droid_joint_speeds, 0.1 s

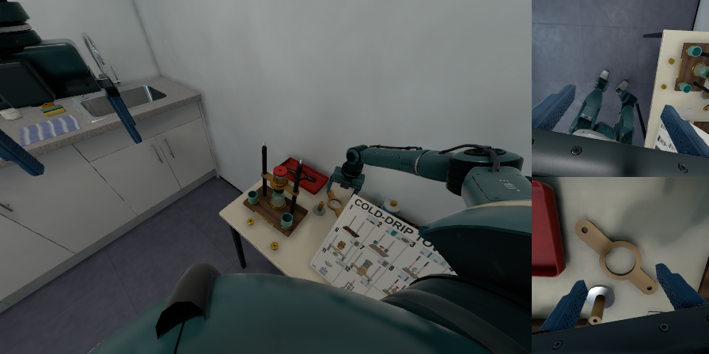R joints 64 59 -94 63 91 -61 51, 469 -481 78, 0 1 -100, -72 -69 -1, 88. L joints 122 40 -90 104 -61 103 -93, 388 152 514, 0 0 -100, 33 -94 0, 110. Torso joints 475. Base. Head -18 45. Camera 106 -25 666, 67 -22 -71, -32 -95 0

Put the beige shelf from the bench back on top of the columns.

[-0.25, -0.22, 0.04, -0.33, 0.04, 0.21, -0.12, 0.20, 0.01, 0.01, 0.00, 0.02, 0.00, 0.00, 0.01, 0.00, 0.001, 0.000, 0.000, 0.00, 0.00, 0.00]
